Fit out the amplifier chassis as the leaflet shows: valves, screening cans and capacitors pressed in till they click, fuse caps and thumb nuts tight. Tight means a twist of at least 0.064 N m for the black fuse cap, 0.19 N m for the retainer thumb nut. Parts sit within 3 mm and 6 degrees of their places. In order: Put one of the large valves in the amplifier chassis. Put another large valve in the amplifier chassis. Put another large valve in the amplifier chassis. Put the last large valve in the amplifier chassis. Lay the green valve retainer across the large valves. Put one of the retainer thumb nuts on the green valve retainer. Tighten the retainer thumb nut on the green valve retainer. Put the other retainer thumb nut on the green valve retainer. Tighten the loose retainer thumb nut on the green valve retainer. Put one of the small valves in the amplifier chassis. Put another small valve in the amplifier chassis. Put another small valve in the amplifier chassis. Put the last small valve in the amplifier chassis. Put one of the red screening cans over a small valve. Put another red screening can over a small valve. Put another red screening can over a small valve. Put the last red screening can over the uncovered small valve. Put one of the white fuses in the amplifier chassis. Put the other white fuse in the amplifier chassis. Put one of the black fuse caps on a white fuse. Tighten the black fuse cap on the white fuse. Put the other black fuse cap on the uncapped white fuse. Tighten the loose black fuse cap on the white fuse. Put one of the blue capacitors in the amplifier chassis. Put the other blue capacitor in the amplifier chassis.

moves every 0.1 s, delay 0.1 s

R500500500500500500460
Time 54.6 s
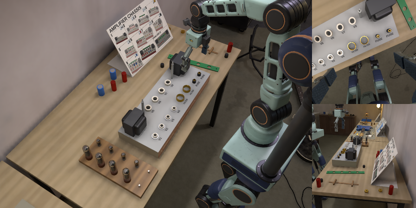C551 R543728497500600500565500576138e593621433

R496502494500500500460
R490504485500500500460
R483507474500499500460
R476511464500499500460
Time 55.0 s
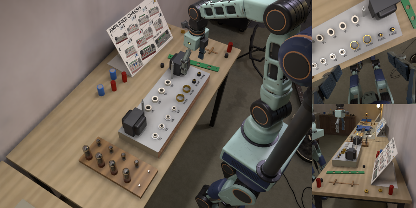C551 R540729492500600500565500576109e593620432

R472513458500499500460
R471513456500498500460
R471512457500498500470
R471513456
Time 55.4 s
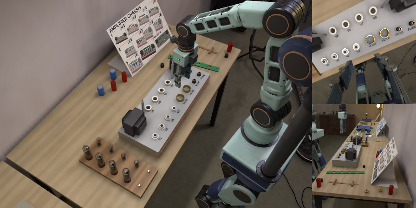C551 R528735474500600501563499578051e591620429

R471513456499499500500
R471513456
R471512458500499501500
R471513457500498501500
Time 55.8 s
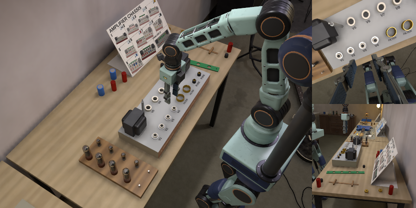C551 R515741454501600501562499579043e585621428

R470513456
R470512457499499501500
R471512457499498500500
R471513456
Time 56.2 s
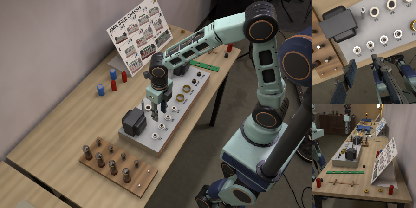C551 R502746435500600500560499580043e575624428

R470513456500499501500
R470512456500498501500
R470512456
R471513457499499501500
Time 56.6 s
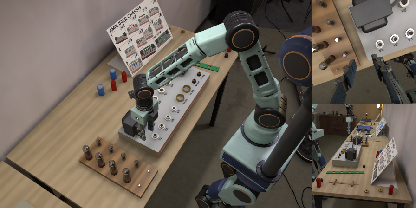C551 R489752415501600501558499581043e561630426

R471513456499499501500
R470512456500498501500
R473512460
R477513467
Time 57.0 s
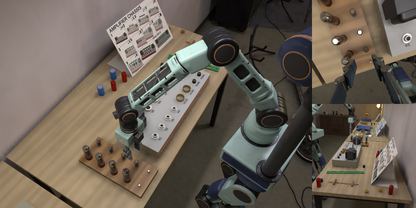C551 R476758395501600501556499583043e548639419

R483511475499499501500
R489509483
R494506490
hold
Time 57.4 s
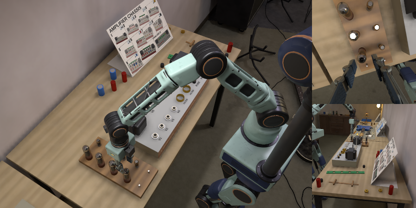C551 R470762386501600500556499583043e540646413

R499500500
hold
R500500500500500501508
R500505499
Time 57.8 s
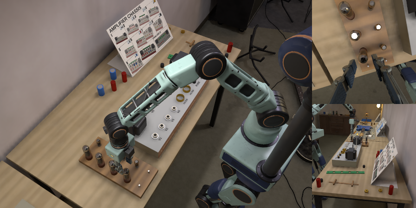C551 R469763385500600500556500583044e539646413

R499512498
R499522498
R499529499
R500527500
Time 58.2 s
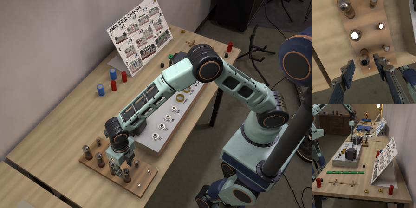C551 R469770384500600500556500583051e537649412

R500520500
R500511500
hold
hold
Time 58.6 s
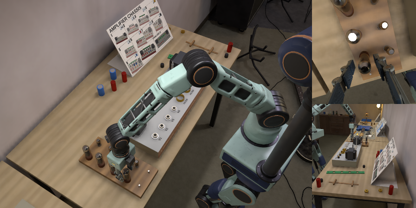C551 R469777384500600500556500583051e534653411

R500500500500500500468
hold
hold
hold
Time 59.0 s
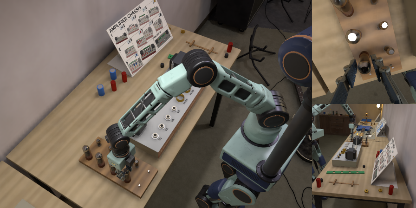C551 R469777384500600500556500583032e533653411

hold
hold
hold
R500493500
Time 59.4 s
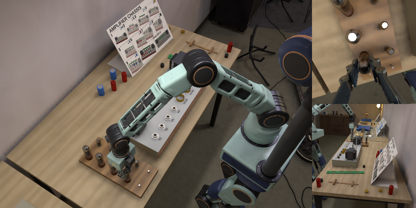C551 R469777384500600500556500583028e533653411

R501481501
R502468507500502500500
R504458514500504499500
R506456523500506499500e522477516
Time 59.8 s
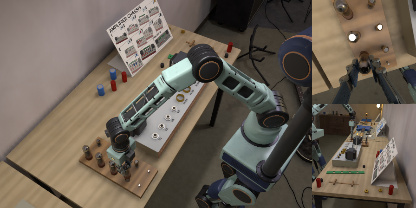C551 R469767386499600500557500582028e537649412

R508459531500507500500
R510463539500509500500
R511467542500510499500
R511469543500511499500
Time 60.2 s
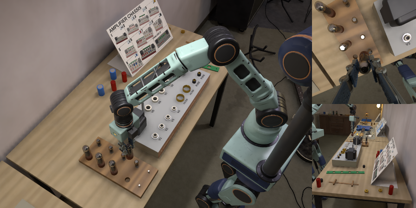C551 R473749401499600500567501574028e548638419

R510469543500511499500
R511471544500511499500
R511474546500511499500
R511478548501512500500
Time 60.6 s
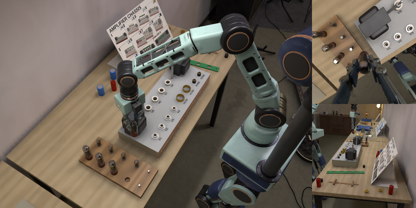C551 R478736421500600499579501562028e558631425

R511482550501513500500
R512486551500513499500
R512487552500512500500
R512490551500512500500
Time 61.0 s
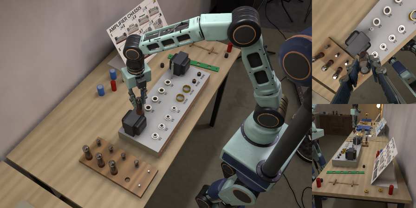C551 R483729443500600499589500546028e565629429

R512493551501513500500
R511503549501512500500
R511516546500511500500
R508531534500508500500
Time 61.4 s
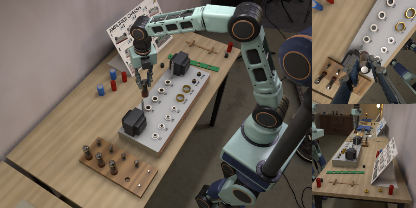C551 R488728466500600500596500528028e567629435

R503545517501504500500
R500549505
R500543500501501500500
R500533500
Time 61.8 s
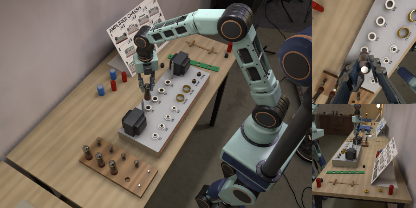C551 R490747473500600500597500522028e562633441

R500523500
R500512500
R500504500
hold
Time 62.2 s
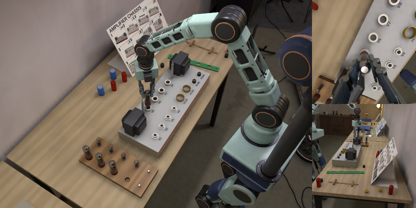C551 R490756473500600500598500522028e558636443

hold
R501505499
R501510498
R500511499
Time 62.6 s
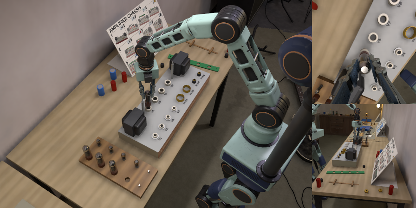C551 R490757472500600500598500522028e557637443

R500509500
R500508500
R500508500
R500508500
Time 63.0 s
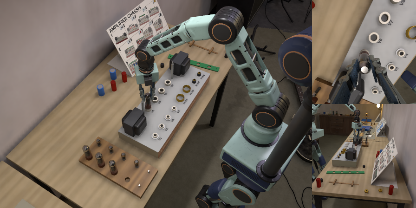C551 R490761472500600500598500522028e556638444

R500507500
R500505500
hold
hold
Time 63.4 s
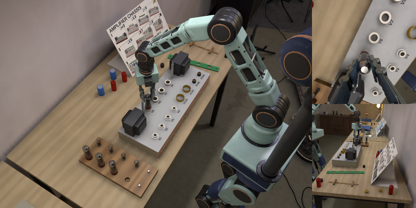C551 R490762472500600500598500522028e555639444

R500501500
R500498500
R500497500
Re503499503
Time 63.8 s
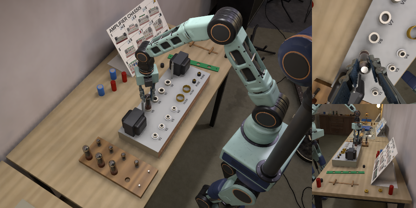C551 R490762472500600500598500522028e555639444

hold
hold
R500497500500500500515
hold
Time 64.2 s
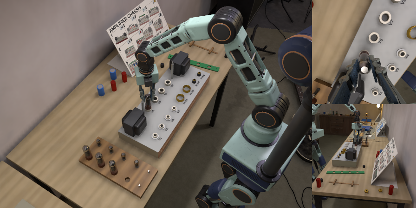C551 R490762472500600500598500522028e555639444

hold
hold
R500500500
R501490500
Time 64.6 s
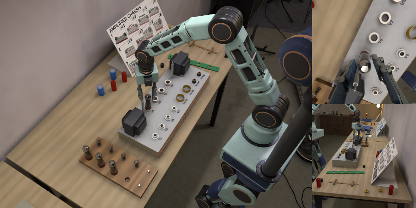C551 R490762472500600500598500522043e556639444

R501478499
R499466497500499500500
R497460493500498500500
R491469479500496500500
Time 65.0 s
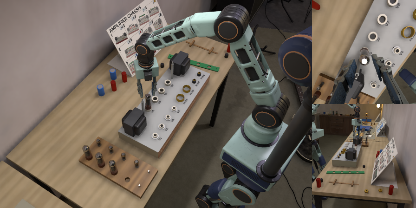C551 R490750471500600500597500523043e559635442

R484483464500493500500
R479494456500491499500
R479500455500491499500
R479505455500491500500
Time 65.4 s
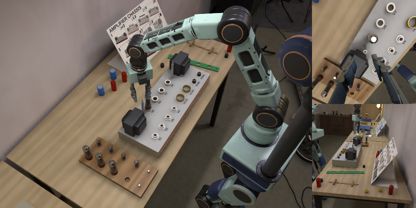C551 R484743458500600501595500532043e560633436

R479508454499491500500
R479510454499491500500
R480511456500491500500
R480512456500491501500
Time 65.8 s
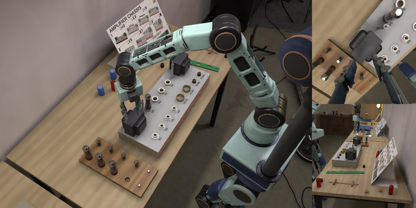C551 R473747436501600500589499546043e553636431

R480512456500492501500
R479514457500492501500
R479515457500491500500
R480516457499491500500
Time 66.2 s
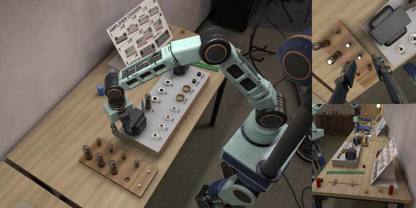C551 R464753416500600501582499557043e544642424

R481516458499492501500
R483516463500493501500
R486515470500494501500
R490513479500495501500
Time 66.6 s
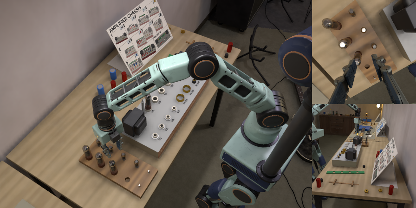C551 R456760399500600501575499567043e535651417

R494509487
R498505494499499500500
R499501498
hold
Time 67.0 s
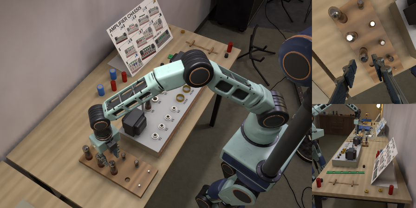C551 R454763394500600500572500569043e532655413

hold
R500508499500500501508
R500516499e495507502
R500525499
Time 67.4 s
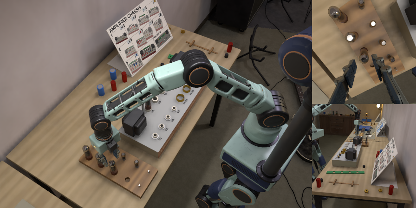C551 R454765393499600500572500569045e531655414

R499529500
R500525500
R500517500
R500508500
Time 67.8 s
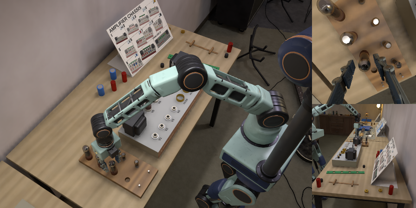C551 R454776393500600500572500569051e528661414

hold
hold
hold
R500500500500500500468
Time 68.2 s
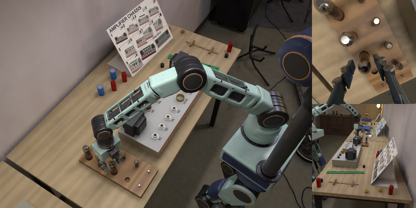C551 R454778393499600500572501569051e527662414

hold
hold
hold
hold
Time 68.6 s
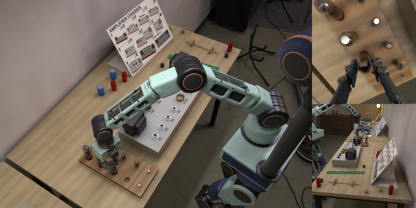C551 R454778393499600500572501569028e527662414

hold
hold
hold
R501493501
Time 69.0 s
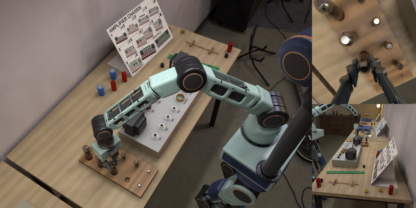C551 R454778393499600500572501569027e527662414

R502482501
R506470504
R514462509500502499500
R523460515500503499500
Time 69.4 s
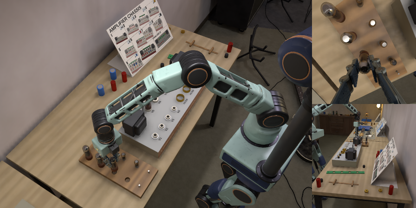C551 R456768394499600500572501569027e531657414

R529462521500503499500
R533466526500504499500
R534470529500505499500
R534472532500505499500
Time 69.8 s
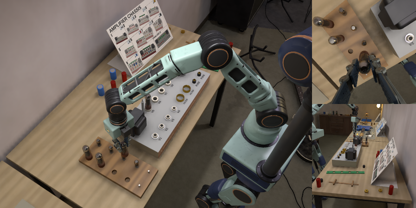C551 R469752404499600500576501565027e544642419

R532472533500505499500
R530473535500505499500
R529476538500505499500
R527480541500505499500
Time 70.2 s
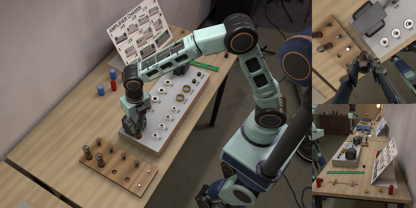C551 R483740420499600500581501559027e560630423

R525486544500505499500
R522491547500506499500
R520492549500506499500
R516492551501506499500
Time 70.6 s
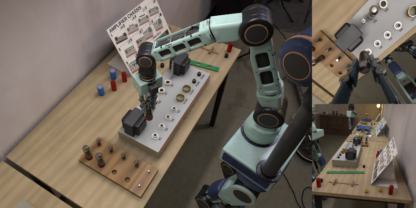C551 R493734440499600499586501552027e572625426

R513492551501506500500
R508493552500505500500
R505495553500505500500
R503501552500505499500
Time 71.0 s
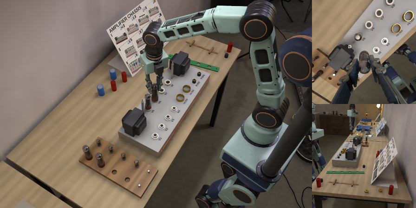C551 R498731463500600499590501544027e574625431

R500506551501505500500e489510524
R498520542501504500500
R498537530501503500500
R498545516
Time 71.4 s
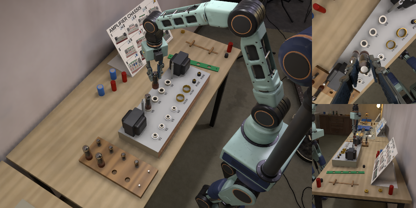C551 R499735482500600499592500539027e569630442

R498543507501501501500
R499533502
R500523500
R500513500
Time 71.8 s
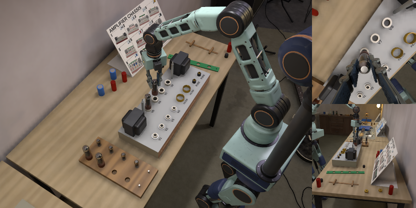C551 R498754486500600500593500537027e563636448

R500506500
hold
hold
hold
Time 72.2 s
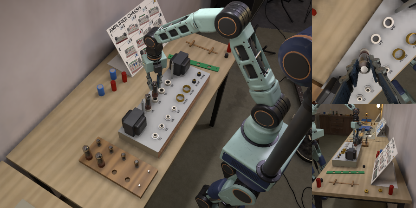C551 R498756486500600500593500537027e561637448

R500504499
R500509499
R500510499
R501508499
